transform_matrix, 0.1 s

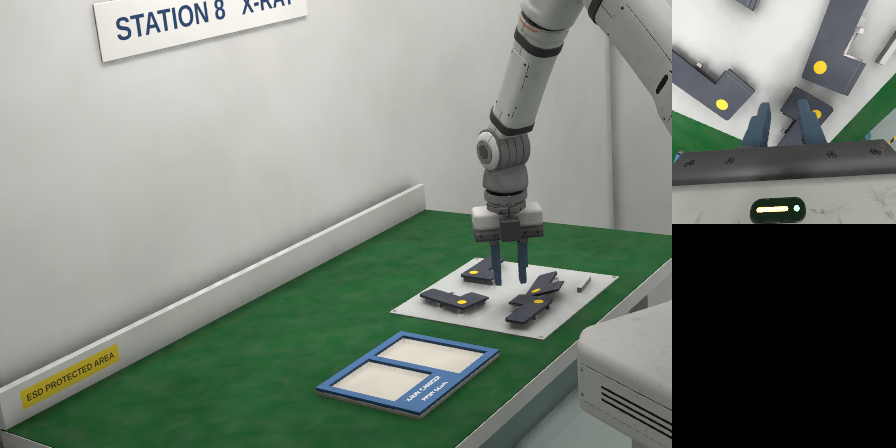R 587 -2 53, 2 -1 -100, -46 -89 0, 30. Base. Camera -812 944 679, 87 -40 -29, -44 -89 -10
matrix: 0.887 -0.461 0.020 0.587 -0.460 -0.888 -0.012 -0.002 0.023 0.001 -1.000 0.053; gripper: 0.030
base: 0.000 0.000 0.000

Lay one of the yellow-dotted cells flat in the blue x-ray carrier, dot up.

matrix: 0.804 -0.594 0.041 0.587 -0.593 -0.805 -0.027 -0.009 0.049 -0.002 -0.999 0.064; gripper: 0.056
